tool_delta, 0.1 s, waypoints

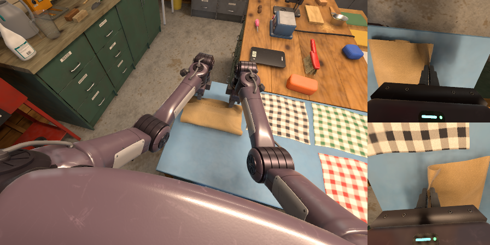R 238 600 468, 0 100 0, -27 0 -96, 8. L 81 600 515, 0 100 0, 28 0 96, 2. Base. Camera 1518, 0 86 51, 100 0 0

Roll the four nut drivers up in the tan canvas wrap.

R499498500500500500496 L501502500500500500498
